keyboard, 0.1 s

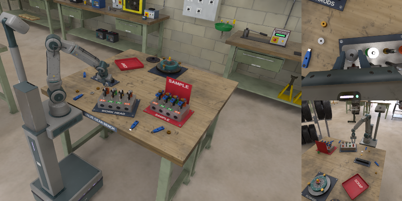R -303 924 1607, 6 90 42, 99 1 -16, 35. Base. Camera 2050, 3 55 83, 100 -6 0

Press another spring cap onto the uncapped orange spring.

> f3 x13
